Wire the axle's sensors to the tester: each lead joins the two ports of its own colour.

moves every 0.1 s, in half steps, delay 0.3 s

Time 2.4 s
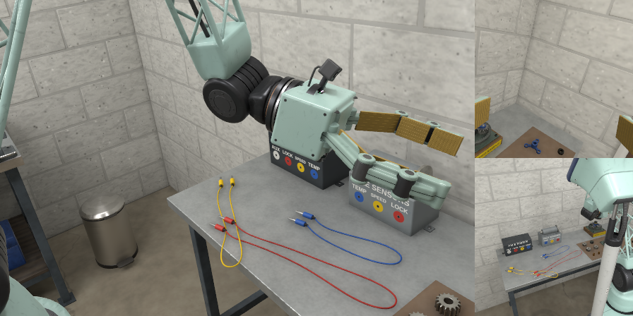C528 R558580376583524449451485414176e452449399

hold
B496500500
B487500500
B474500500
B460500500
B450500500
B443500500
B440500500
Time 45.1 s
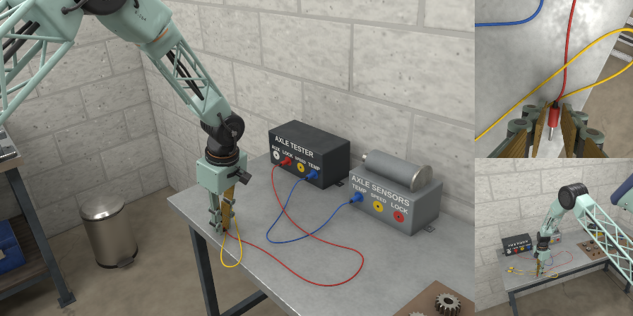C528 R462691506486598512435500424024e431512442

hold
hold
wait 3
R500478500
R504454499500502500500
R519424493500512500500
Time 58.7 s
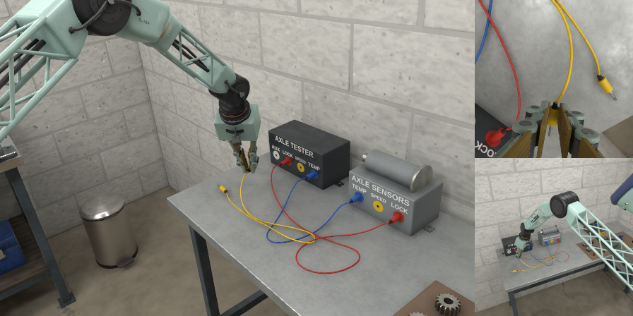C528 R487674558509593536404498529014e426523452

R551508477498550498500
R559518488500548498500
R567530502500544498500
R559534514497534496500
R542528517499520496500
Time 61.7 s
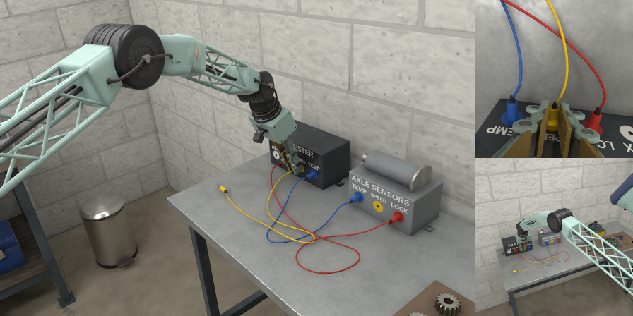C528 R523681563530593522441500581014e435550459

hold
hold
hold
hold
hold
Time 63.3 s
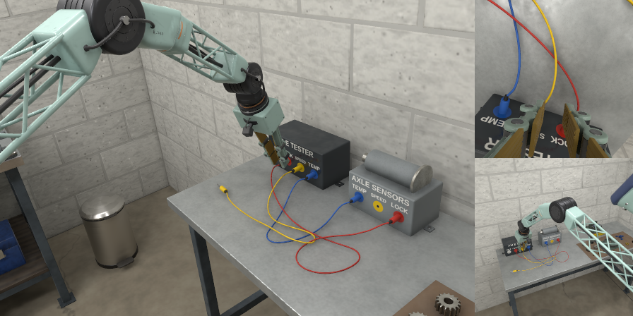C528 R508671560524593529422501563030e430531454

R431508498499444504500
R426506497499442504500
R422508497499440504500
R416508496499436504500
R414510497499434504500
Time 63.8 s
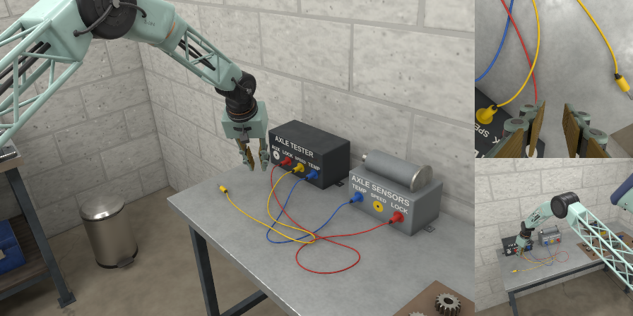C528 R491673559509593536402502519030e428524451

R420508496499438504500
R432506496499446504500
R453504498499462504500
R473504499499478504500
R488504500499490504500
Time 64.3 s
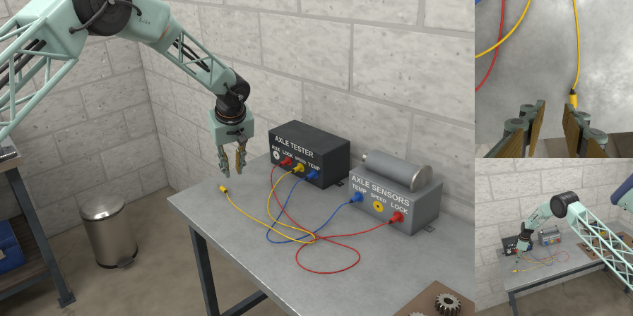C528 R470675557489593534406502466030e426523452

R496502501500496502500
hold
hold
R500522500
R500544500
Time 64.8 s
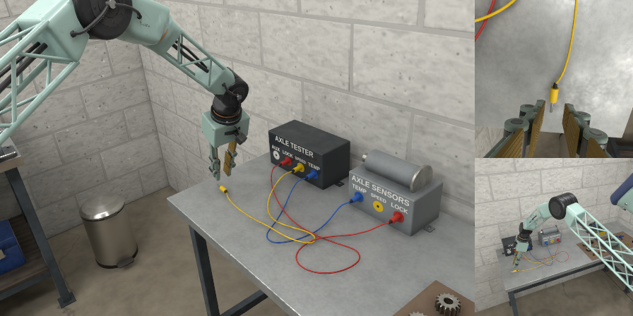C528 R463675557482593531415500448030e426525453

R500562500
R500562500
R500552500
R500536502
R500520500
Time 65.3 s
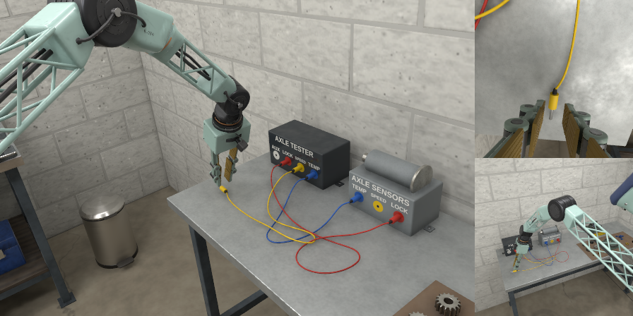C528 R463683557481593530415500448030e427529455

R500508500
hold
hold
R500502500500500500470
hold
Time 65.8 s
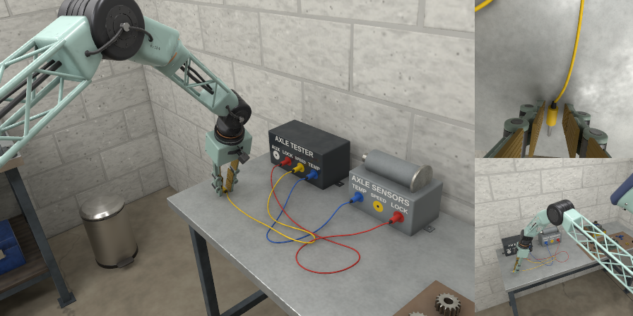C528 R463691557481593531415500448030e428535457

hold
R500502500
hold
hold
hold
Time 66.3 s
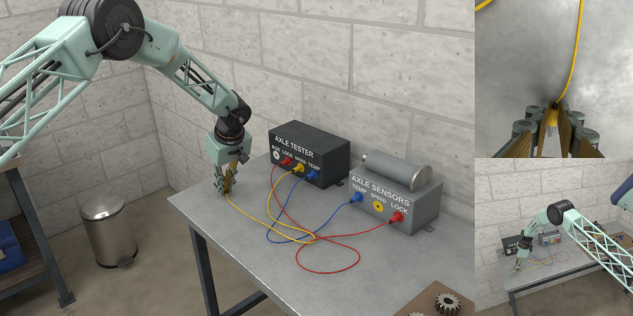C528 R463691557481593531415500448015e428535457

hold
R500478500
R504452497
R519418482498508500500
R540412464498518500500
R569434443498532502500
R592468425498542502500
R605498415498546502500
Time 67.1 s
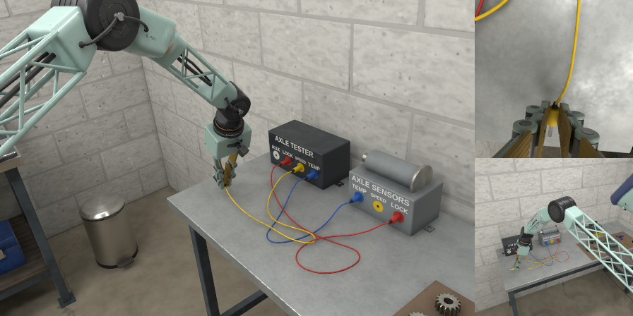C528 R464683556483593532413501450014e427528454

R604502413500548500500
R604504413500548498500
R604504413497550496500
R604504413495548497500
R602504413496548499500
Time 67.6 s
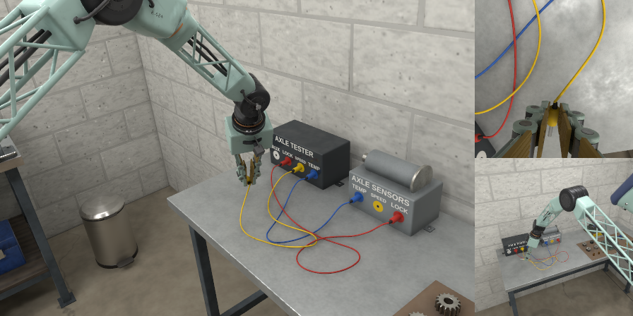C528 R487674537493593537401499484014e436516440

R604504413496550499500
R606502412498550498500
R604502413497550496500
R604504413497548496500
R605504415497550496500
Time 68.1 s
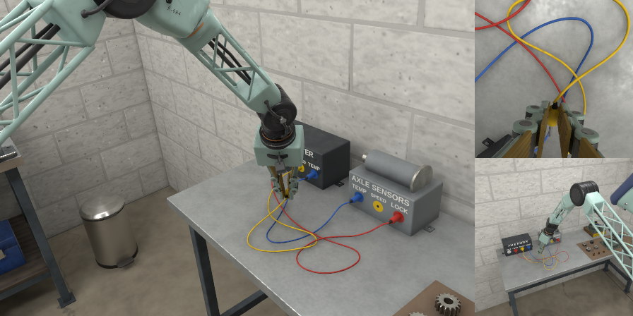C528 R515675514508593535404498527014e446513428

R605506419498550498500
R600518446497546496500
R591528474497538496500
R567530500497528494500
R540522509497518494500
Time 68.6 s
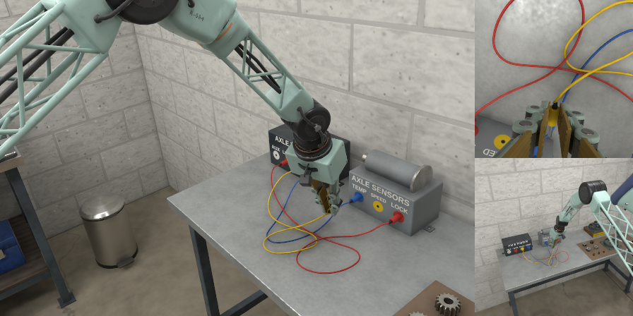C528 R542675492522593528425498566014e456514417

R518512511
hold
hold
hold
hold
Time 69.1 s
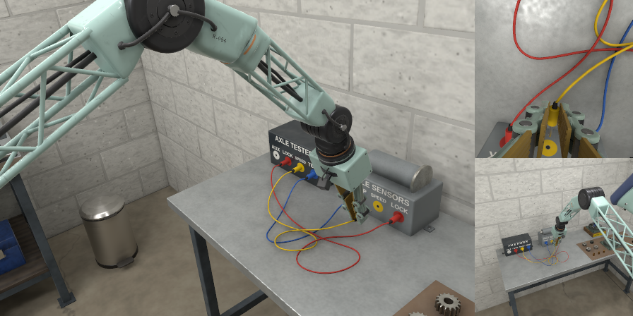C528 R557681490528594521441500581014e461525419

hold
R500500502
hold
hold
hold
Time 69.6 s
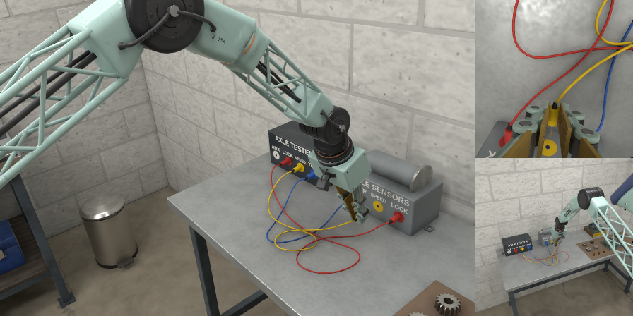C528 R557681490529593521441500581014e461525419

R507500507
R516500511500502500500
R521500515
R519500513
R517500513
R517502513
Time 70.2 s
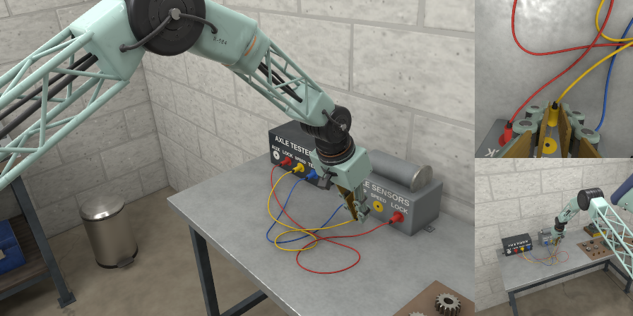C528 R559681492529593521441500581014e462526420

R520500513
R523500514
R525500518
R528500519
R530500523
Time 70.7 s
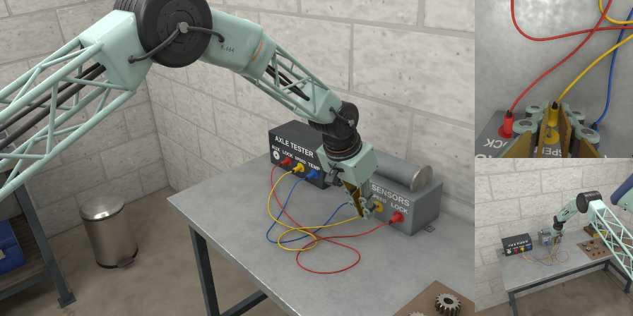C528 R563681495529594521442500581014e463531421

R532500523
R528500519
R514500510
R505500505
R496498499
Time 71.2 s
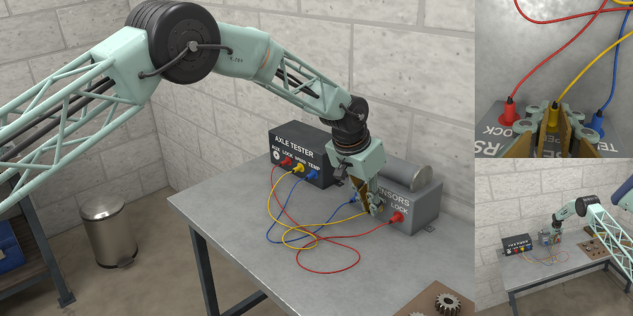C528 R569681499527594519441500581015e466539423

R495498497
R495498497
hold
hold
R496498499500500500515
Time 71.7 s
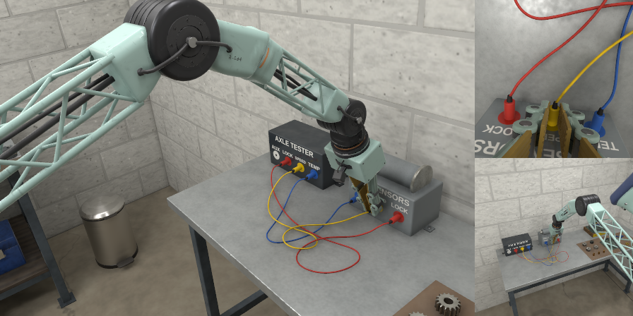C528 R569682499530593521442500581014e465537423

hold
hold
hold
R497492496
R491472494
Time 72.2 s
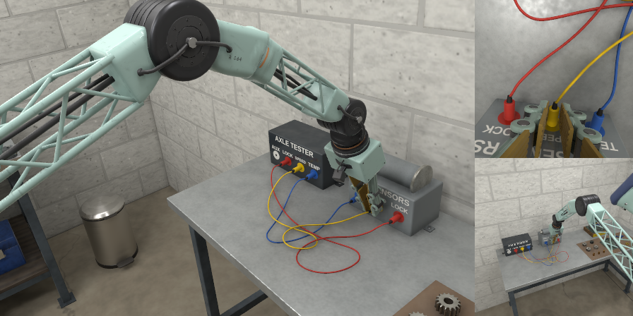C528 R568681499529593521441500581025e465536423

R477446484500500500540
R456422469500500502540
R435414455498500502540
R421418445498500502540
R419430443497500505540
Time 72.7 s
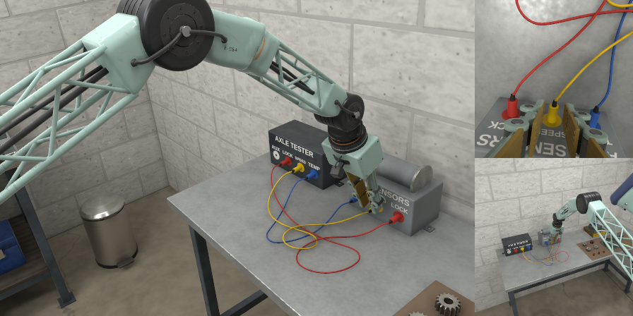C528 R566676497530593521441500581030e463530421

R424438446495500505532
R439450456
R458468471
R479486483497500507500
R491496495
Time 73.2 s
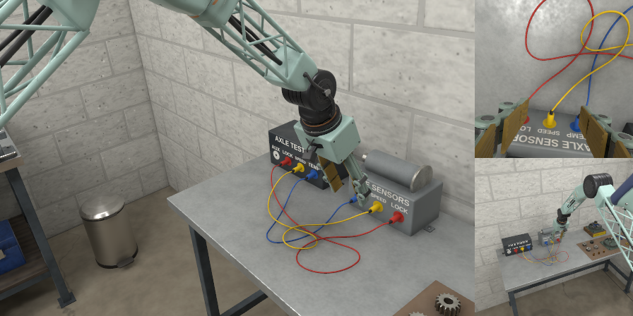C528 R548656484530593522441500581087e450501412

hold
hold
hold
hold
hold
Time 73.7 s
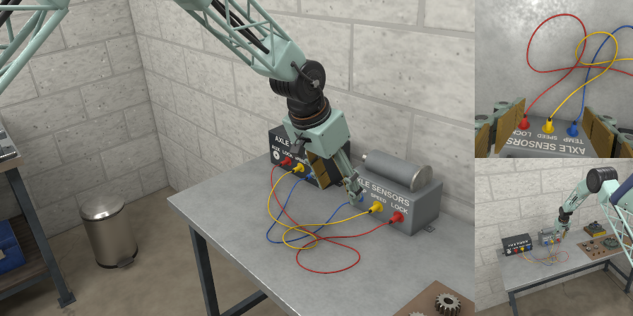C528 R542651480529594521441500581090e446495409

hold
hold
hold
hold
hold
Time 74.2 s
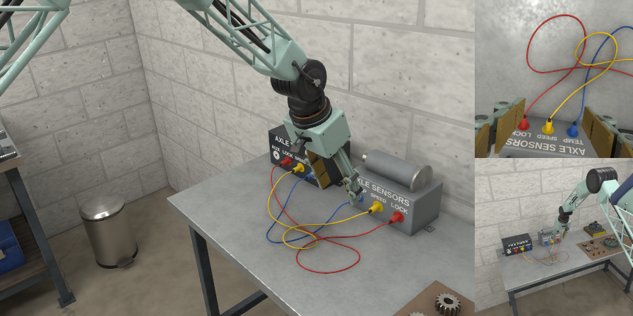C528 R542651480528594520441500581090e446495409

hold
hold
hold
hold
hold
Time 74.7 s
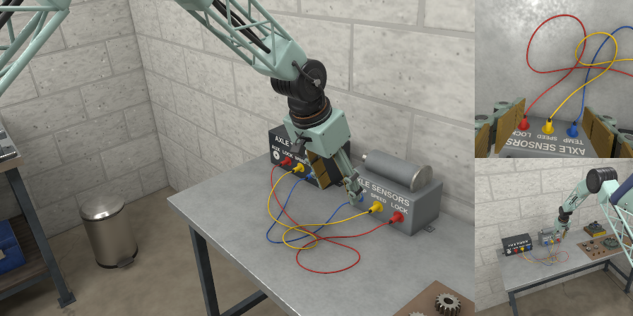C528 R542651480528594520441500581090e447495409

done
